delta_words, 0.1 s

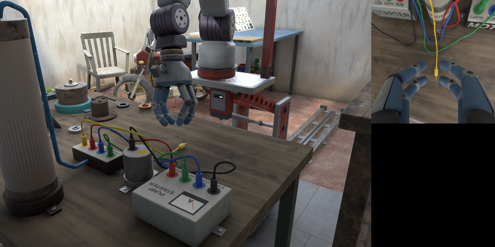R -30 301 769, 4 96 -29, -89 17 41, 24, tips 18 -20 146, 18 20 147, -18 20 146, -18 -21 147. Camera 395, 0 38 93, 100 1 0

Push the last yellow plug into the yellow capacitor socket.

R right 3 down 35 near 1 tipaway 9 cw 2 tipleft 2 open 1t500499500i500499500m500500500r500500500
